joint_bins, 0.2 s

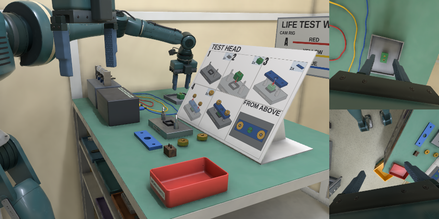R joints 104 6 -78 83 -77 105 -99, 415 42 1109, 0 0 -100, 0 100 0, 110. L joints -47 100 18 44 103 -78 -78, 268 778 913, -19 15 -97, 61 79 0, 51. Torso joints 380. Base. Camera 776 -362 1178, -44 85 -29, 89 46 -1

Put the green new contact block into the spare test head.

128 128 128 128 128 128 128 255 129 126 129 127 130 128 124 118 128 128 128 128
